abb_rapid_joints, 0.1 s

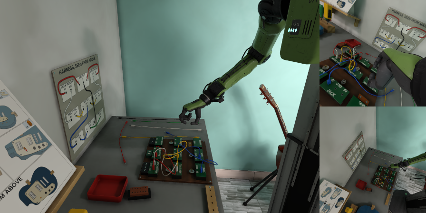R joints -41 44 106 -12 54, 316 -339 944, 25 15 -96, 96 -11 24, 10, tips 17 29 106, 18 64 108, 6 43 74, -10 40 66. Torso joints 921. Base. Camera 635 501 1412, -19 -90 -38, -98 22 -2
MoveAbsJ [-41.5,44.0,106.1,-11.8,54.2], vmax, fine, tool0;
g_MoveTo 9.6;
Set_thumb [17.2,29.4,105.8];
Set_index [17.9,64.4,107.9];
Set_middle [6.4,43.5,74.0];
Set_ring [-10.1,40.3,66.0];
Set_torso [921.4];
Set_base [0.0,0.0,0.0];

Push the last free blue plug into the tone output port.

MoveAbsJ [-40.6,47.0,103.7,-9.8,48.7], vmax, fine, tool0;
g_MoveTo 9.8;
Set_thumb [17.1,29.3,105.8];
Set_index [17.9,64.3,107.9];
Set_middle [6.4,43.6,73.6];
Set_ring [-10.2,40.3,65.4];
Set_base [0.1,0.0,0.0];
